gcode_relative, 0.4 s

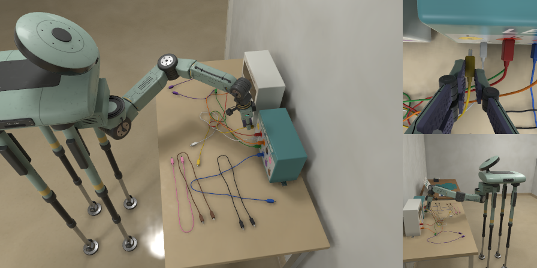R 831 -5 122, 25 0 -97, 1 -100 0, 12. Base. Camera 477 -896 1175, 9 63 -77, 99 -14 0

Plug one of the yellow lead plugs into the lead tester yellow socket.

G91 G1 X16.0 Y0.0 Z0.8 A0.0 B0.0 C0.0 S0.0
